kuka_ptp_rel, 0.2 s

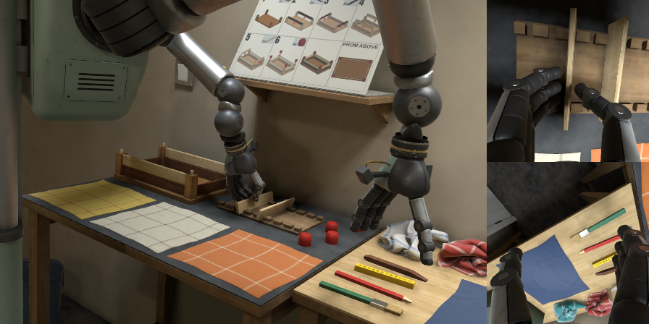R joints -52 133 27 104 -52 16 49, 508 -381 167, 0 0 -100, 0 100 0, 126, tips 0 -75 145, 23 74 147, 0 74 147, -23 74 147. L joints 89 39 -121 105 -51 -31 -92, 564 215 48, 40 5 -92, 41 -90 13, 17, tips 0 18 145, 23 -17 147, 0 -17 146, -23 -17 147. Torso joints 790. Base. Camera -138 -969 480, 48 85 -24, 88 -47 9

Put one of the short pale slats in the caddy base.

L: PTP_REL {A1 -0.68, A2 -0.13, A3 -0.06, A4 -0.80, A5 1.00, A6 0.29, A7 -0.69}
